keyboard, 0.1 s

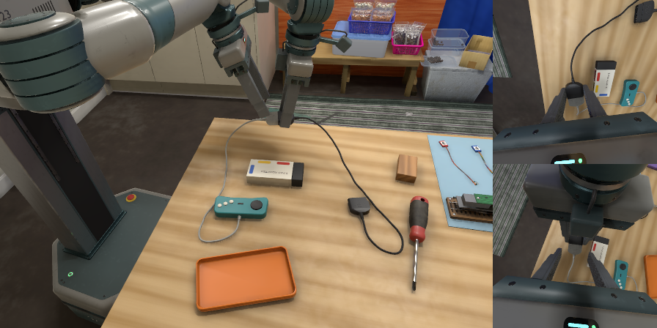R 3 417 664, 35 93 -2, -5 0 -100, 66. L 53 457 661, -19 98 1, -5 0 -100, 42. Camera 563, -6 67 74, 100 9 0

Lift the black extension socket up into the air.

L> d1 s1 x14
